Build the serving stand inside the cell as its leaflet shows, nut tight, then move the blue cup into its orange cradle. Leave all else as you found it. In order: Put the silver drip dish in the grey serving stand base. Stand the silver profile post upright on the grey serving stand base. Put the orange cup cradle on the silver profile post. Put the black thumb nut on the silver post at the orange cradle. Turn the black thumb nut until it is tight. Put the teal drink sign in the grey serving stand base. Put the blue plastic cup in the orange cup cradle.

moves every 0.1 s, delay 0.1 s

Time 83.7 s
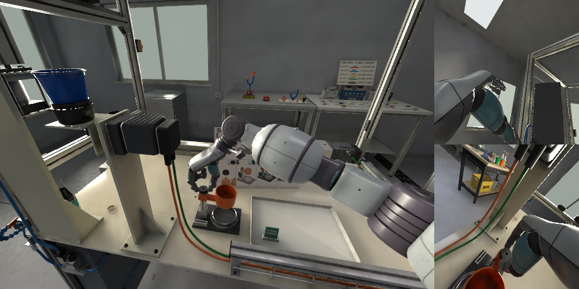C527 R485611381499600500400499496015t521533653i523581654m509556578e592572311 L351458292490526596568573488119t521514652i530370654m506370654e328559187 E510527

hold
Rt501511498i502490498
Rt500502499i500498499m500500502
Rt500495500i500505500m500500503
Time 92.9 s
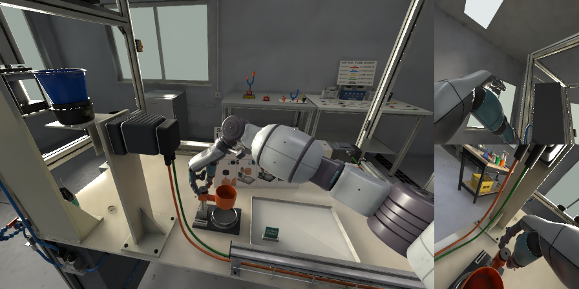C527 R485611382499600500400499496003t504541654i540573655m509555587e591572311 L351458292490526596568573488119t521514652i530370654m506370654e328559187 E510527

Rt511505499i493495497
Rt512505499i492495497
Rt514506498i492494497
Rt514507498i492493497
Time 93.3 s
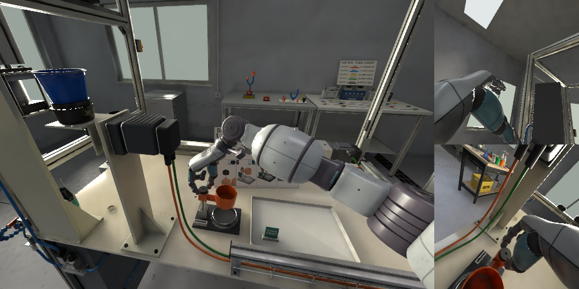C527 R485611382499600500400499496011t510536654i533578655m509555587e591572311 L351458292490526596568573488119t521514652i530370654m506370654e328559187 E510527

Rt514509497i493492497
Rt512510497i495491497
Rt505500500i496501500
Rt502497500i498503500
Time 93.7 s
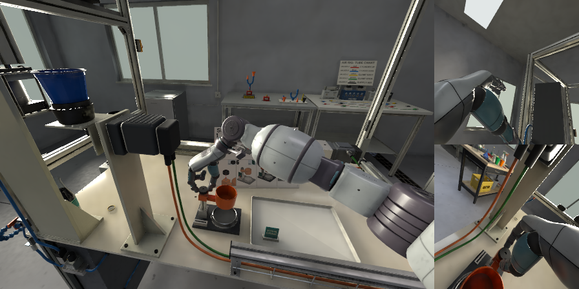C527 R485611382499600500400499496016t520532654i524581654m509555587e591572311 L351458292490526596568573488119t521514652i530370654m506370654e328559187 E510527

Rt500496500i499505500
Rt498497500i503503500
R500501500t490500500i510500500
Rt483506500i516494500
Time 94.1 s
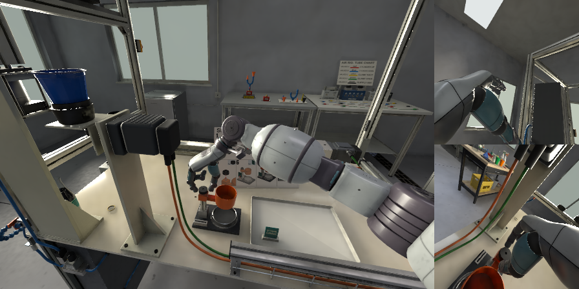C527 R485611382499600500400499496021t517529654i528585655m509555587e591572311 L351458292490526596568573488119t521514652i530370654m506370654e328559187 E510527

Rt482510500i516490500
Rt490511499i510490499
Rt499511500i501491499
Rt507511500i495490498
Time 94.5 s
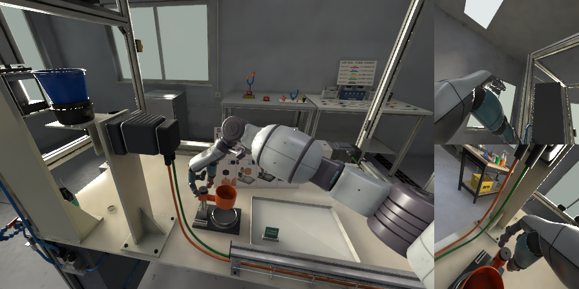C527 R485612382499600500400499496004t501540653i543574654m509555587e591572311 L351458292490526596568573488119t521514652i530370654m506370654e328559187 E510527

Rt509510500i493490498
Rt510506500i495493498
Rt510505500i495494498
Rt511504499i494494497
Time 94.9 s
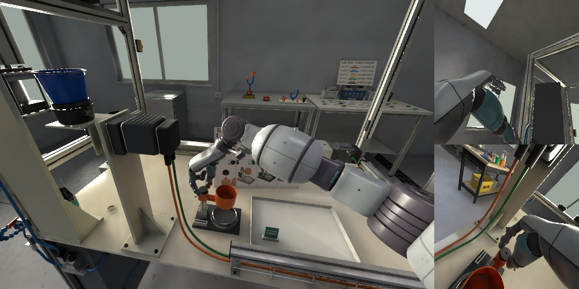C527 R485611382499600500400499496003t504541654i540574655m509555587e591572311 L351458292490526596568573488119t521514652i530370654m506370654e328559187 E510527

Rt512504499i492495497
Rt513505498i491495497
Rt514506498i491494497
Rt514508498i493492497
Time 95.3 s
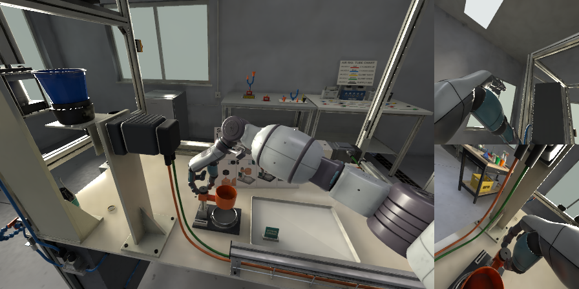C527 R485612382499600500400499496012t512535654i531579655m509555587e591572311 L351458292490526596568573488119t521514652i530370654m506370654e328559187 E510527

Rt512510497i494491497
Rt509511497
Rt503499500i497502500
Rt501496500i499505500
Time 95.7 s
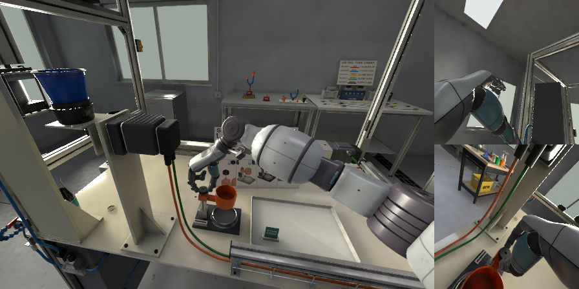C527 R485612382499600500400499496016t521532654i523581654m509555587e591572311 L351458292490526596568573488119t521514652i530370654m506370654e328559187 E510527

Rt499496500i501505500
Rt493498500i507502500
Rt485503500i514497500
Rt481509500i517491500
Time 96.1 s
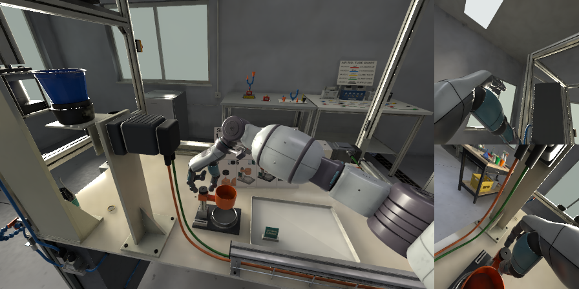C527 R485612382499600500400499496020t513529654i531585655m509555587e591572311 L351458292490526596568573488119t521514652i530370654m506370654e328559187 E510527

Rt486511500i513490500
Rt496511499i505491499
Rt505511499i497490498
Rt509511499i493489497
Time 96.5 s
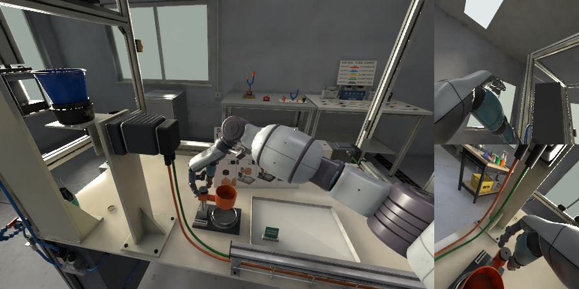C527 R485612382499600500400499496002t502542653i543573654m509555587e591572311 L351458292490526596568573488119t521514652i530370654m506370654e328559187 E510527

Rt510505500i494492498
hold
Rt510504500i494494498
Rt511505499i492494497
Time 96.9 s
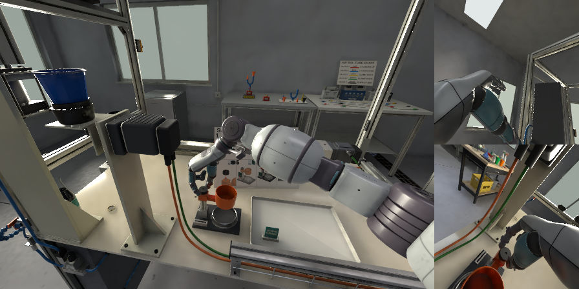C527 R485612382499600500400499496004t504540653i540574655m509555587e591572311 L351458292490526596568573488119t521514652i530370654m506370654e328559187 E510527

Rt513505499i492495497
Rt514506498i492494497
Rt514507498i492493497
Rt512509497i492492497
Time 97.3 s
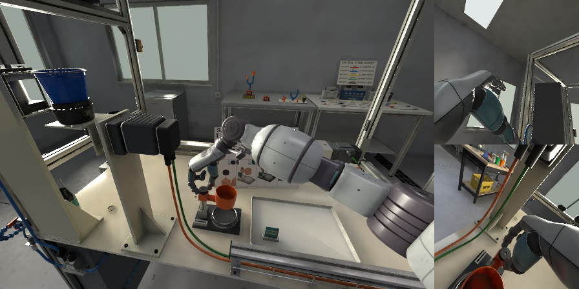C527 R485612382499600500400499496013t514534654i530580655m509555587e591572311 L351458292490526596568573488119t521514652i530370654m506370654e328559187 E510527

Rt510510497
Rt504499500i496501500
Rt502497500i499504500
Rt501496500i500505500
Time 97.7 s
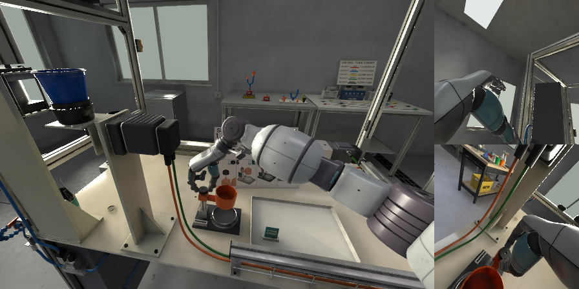C527 R485612382499600500400499496017t520531654i523583654m509555587e591572311 L351458292490526596568573488119t521514652i530370654m506370654e328559187 E510527

Rt496497500i505503500
Rt488501500i512499500
Rt482507500i517493500
Rt483510500i515490500
